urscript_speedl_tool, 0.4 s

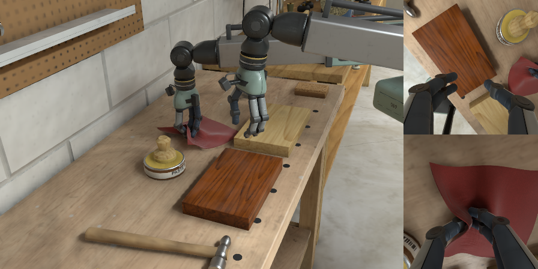R -71 597 1139, 0 100 1, 67 -1 74, 0, tips 0 -8 146, 12 3 147, -12 5 147. L 76 462 906, -13 99 2, -49 -8 87, 48, tips 0 33 146, 12 -32 147, -12 -32 147. Camera 615, -2 47 88, 100 5 0

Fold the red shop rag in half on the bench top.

speedl(in_tool([0.000, -0.015, -0.038, 0.02, 0.00, 0.00]), a=5) # right
rq_move(255) # right
set_thumb([0.000, 0.000, 0.000]) # right
set_index([0.000, 0.000, 0.000]) # right
set_middle([0.000, 0.000, 0.000]) # right
speedl(in_tool([0.000, 0.001, 0.001, 0.00, 0.00, 0.00]), a=5) # left
rq_move(158) # left
set_thumb([0.000, 0.000, 0.000]) # left
set_index([0.000, 0.000, 0.000]) # left
set_middle([0.000, 0.000, 0.000]) # left
